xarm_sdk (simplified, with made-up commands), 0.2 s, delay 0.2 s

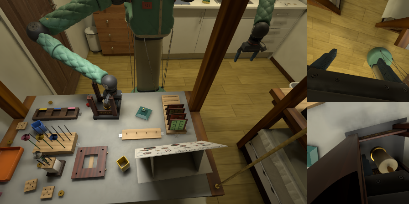R 628 -307 79, 0 0 -100, -10 -100 0, 20. L 479 598 284, 0 0 -100, 0 -100 0, 110. Base. Camera 1317 -161 937, -62 10 -78, 12 99 3
right.set_servo_cartesian([628.0, -306.7, 78.8, 179.8, 0.0, -5.5])
right.set_gripper_position(154)
left.set_servo_cartesian([478.6, 598.3, 283.5, -180.0, 0.0, 0.0])
left.set_gripper_position(850)
base.move(0.0, 0.0, 0.0)

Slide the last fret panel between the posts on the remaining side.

right.set_servo_cartesian([628.2, -307.1, 157.4, 179.8, 0.0, -5.5])
right.set_gripper_position(189)
left.set_servo_cartesian([478.6, 598.2, 283.6, -180.0, 0.0, 0.0])
